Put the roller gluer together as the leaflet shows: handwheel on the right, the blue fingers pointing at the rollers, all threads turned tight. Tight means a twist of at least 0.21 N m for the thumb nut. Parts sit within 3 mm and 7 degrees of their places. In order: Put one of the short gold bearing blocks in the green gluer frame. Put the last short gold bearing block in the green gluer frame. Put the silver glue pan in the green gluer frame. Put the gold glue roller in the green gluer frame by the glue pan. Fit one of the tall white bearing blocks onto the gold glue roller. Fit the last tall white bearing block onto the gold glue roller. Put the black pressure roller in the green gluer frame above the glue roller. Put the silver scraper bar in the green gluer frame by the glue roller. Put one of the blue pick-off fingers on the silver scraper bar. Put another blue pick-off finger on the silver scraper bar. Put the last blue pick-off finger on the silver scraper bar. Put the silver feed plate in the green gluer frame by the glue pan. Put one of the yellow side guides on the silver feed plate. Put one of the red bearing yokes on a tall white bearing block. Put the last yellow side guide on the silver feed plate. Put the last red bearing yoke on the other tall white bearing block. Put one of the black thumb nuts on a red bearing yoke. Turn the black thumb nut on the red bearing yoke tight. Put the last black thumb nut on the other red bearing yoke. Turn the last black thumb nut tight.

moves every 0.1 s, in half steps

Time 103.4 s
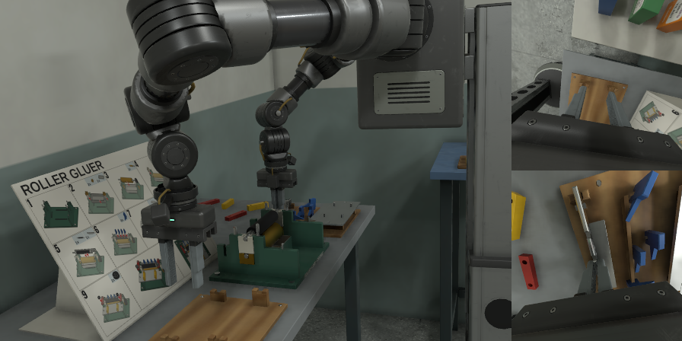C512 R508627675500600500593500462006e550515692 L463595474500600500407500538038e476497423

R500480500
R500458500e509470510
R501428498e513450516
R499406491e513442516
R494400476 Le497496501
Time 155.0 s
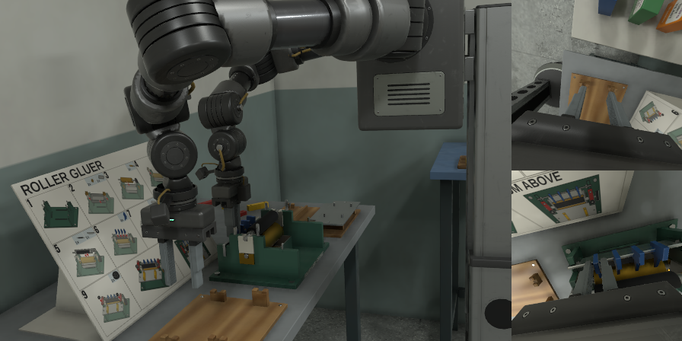C512 R478611583499600500538500592016e499512632 L463595474500600500407500538038e476496423

R501464503
R506442507500502500500
R514432514499508502500
R530438528497518501500
R545452545497526501540
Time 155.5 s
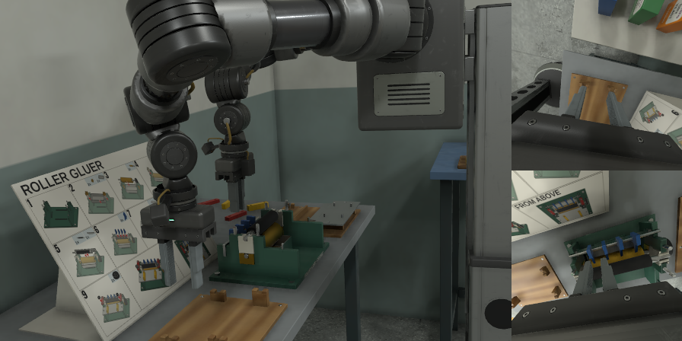C512 R483596588498600499547502588016e500503639 L463595474500600500407500538038e476496423

R556474557497532501540
R562494564496538500540
R573506572496544500540e545506585
R581508579497550503540
R584508583497552503540
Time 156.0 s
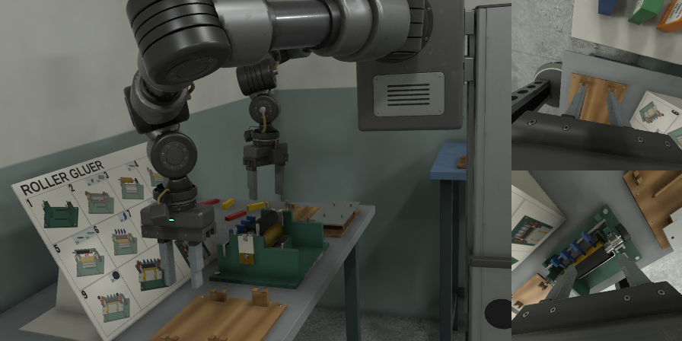C512 R502595606494600497577506563085e511503661 L463595474500600500407500538038e477496423

R588510586497552503533
R585510587496550505500
R586510585496552505500
R588510586499552504500e600508582
R584508585499550504500e611504573
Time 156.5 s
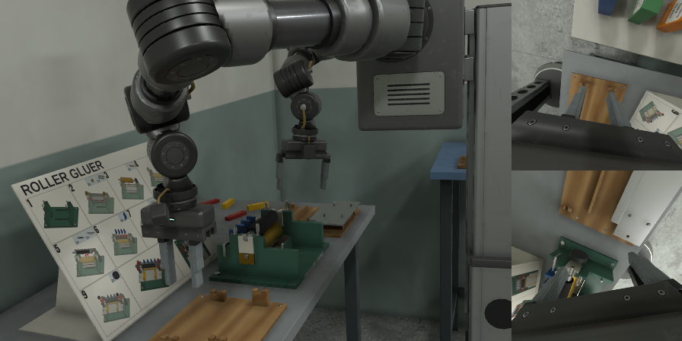C512 R525598629488599498597512520110e535507685 L463595474500600500407500538038e477496423

R584508585500550504500e625506572
R586510585500552504500e642504566
R579510581500548504500
R568512570500542504500
R556524561500536504500
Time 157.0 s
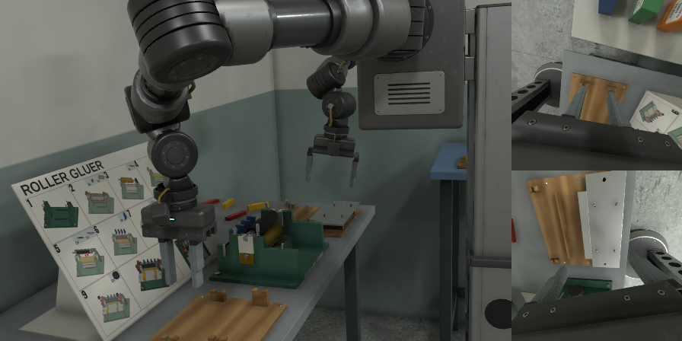C512 R546601650484599504596516477110e573508700 L463595474500600500407500538038e476496423

R544538553501530503500
R526554539501520503500
R509562527501512503500
R501550515500506500500
R498534506500502500500
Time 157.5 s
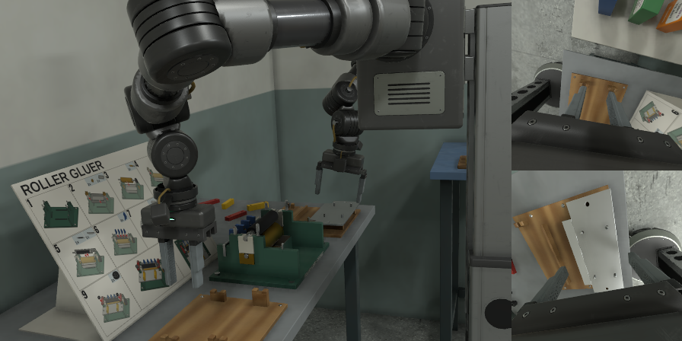C512 R550614658484598507591517463110e589512701 L463595474500600500407500538038e476496423

R497516501
hold
hold
hold
hold
hold
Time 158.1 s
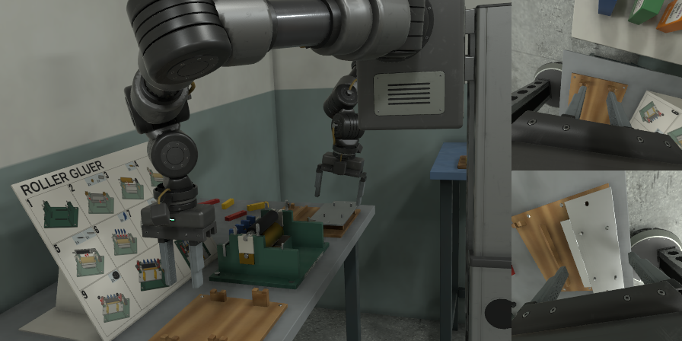C512 R550616658484598507591518463110e589513701 L463595474500600500407500538038e476496423

hold
R494514500
R489530500498502499500
R489542502
R490544503e481520495
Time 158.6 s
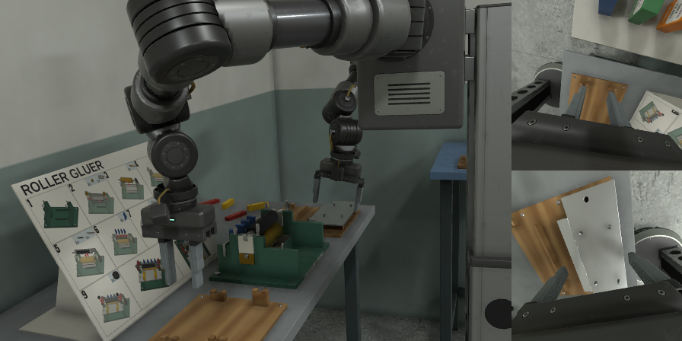C512 R548621658484599507591517462110e587516700 L463595474500600500407500538038e476496423

R495538502e484516496
R497526501e491514497
R500514500e496508499
hold
R500500500
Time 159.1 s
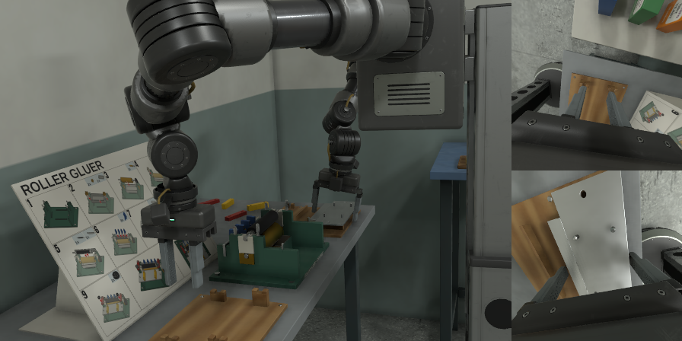C512 R548627659484599507591517462110e584519699 L463595474500600500407500538038e476496423

hold
R500500500500500500480
hold
hold
hold
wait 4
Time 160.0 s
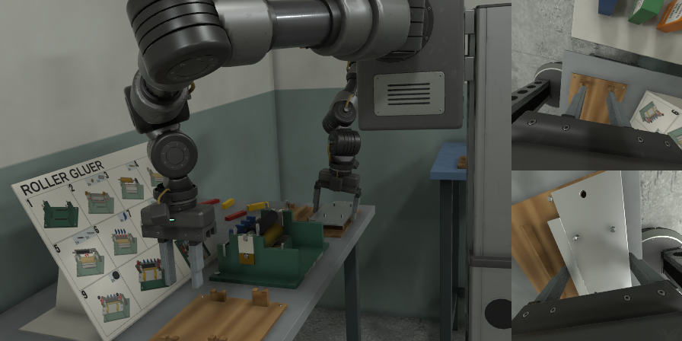C512 R548627659484599507591517462102e584519699 L463595474500600500407500538038e476496423

R503480499
R506458496
R505430491
R501412485
R480408473
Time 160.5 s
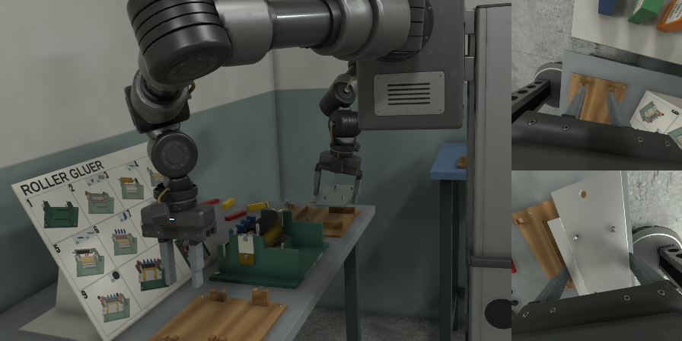C512 R548612656484598506591517462102e587512701 L463595474500600500407500538038e476496423

R459418461e415474498
R436438455e371478486
R420456445e341480469
R416468428e322484444
R416470409e312476419
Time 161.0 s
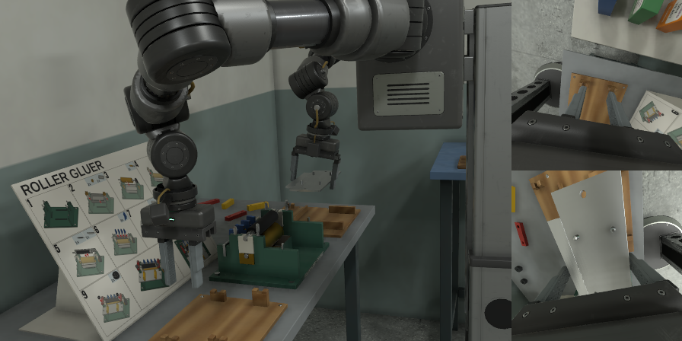C512 R530598641484599506591517462102e553507695 L463595474500600499407500538038e476496423

R433470394e309458393
R450468383e322454365
R468468375e335444336
R483470374e362444321
R493472376e391446310
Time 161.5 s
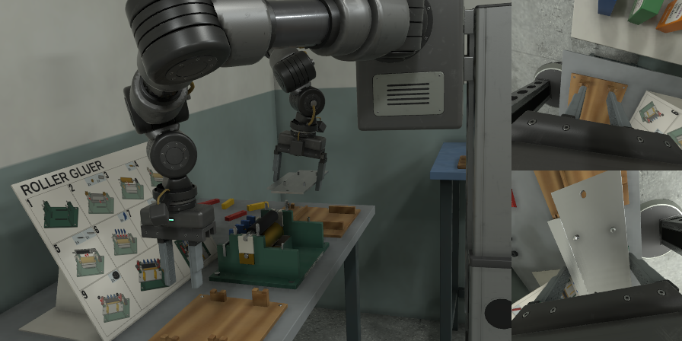C512 R519591610484598507591517462102e508495657 L463595474500600500407500538038e476496423

R500476380e425454318
R500488391e453474346
R498506403e472500374
R493536427
R489564449
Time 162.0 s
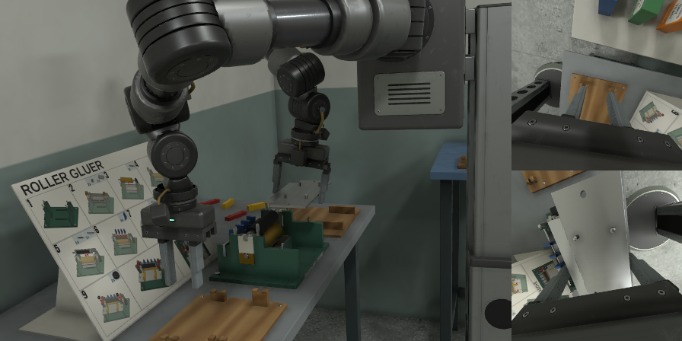C512 R518594584484599507591517462102e495492619 L463595473500600500407500538038e476496423

R486580475
R487578495
R490560503
R494538504
R499518504e508528514
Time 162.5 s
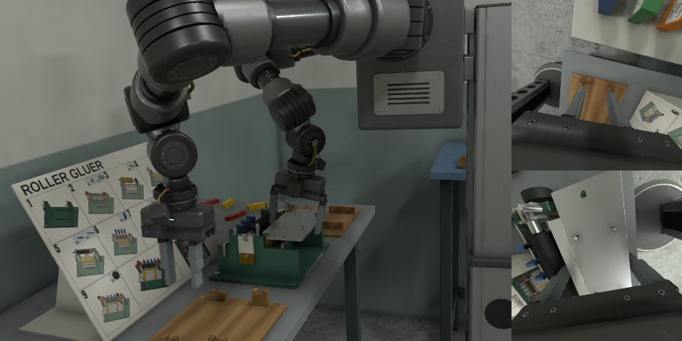C512 R515610583484599506591517462102e496509621 L463595474500600500407500538038e476496423

hold
hold
R500498500
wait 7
R499500502
R497502503
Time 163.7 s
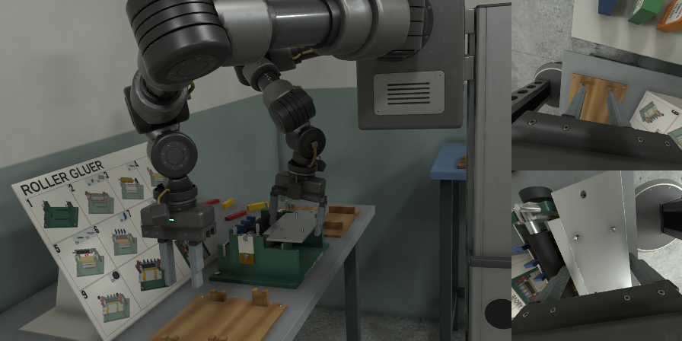C512 R515611583484599506591517462102e496512622 L463595474500600500407500538038e476496423

R494506504
R494508504
R497508503
R498508499
R500508500
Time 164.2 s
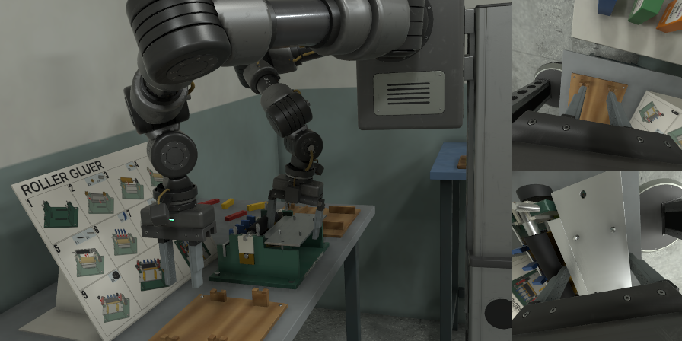C512 R513613584484599506591517462102e497514624 L463595474500600500407500538038e476496423

R500508500
R500510500
R500510500
R502508501
hold
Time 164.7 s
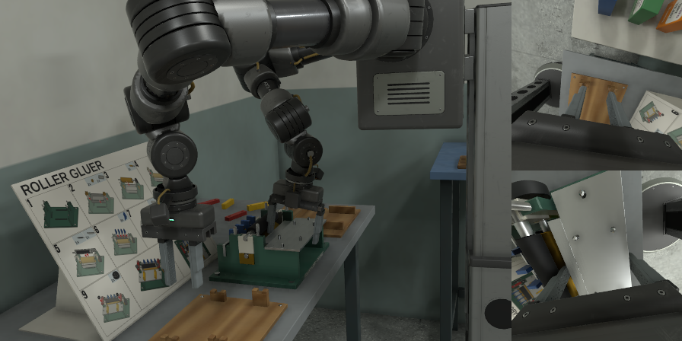C512 R513616583484599506591517462102e498516624 L463595474500600500407500538038e476496423

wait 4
R502502501
hold
hold
R500498500
hold
hold
hold
R500500500500500500510
R500500500500500500503
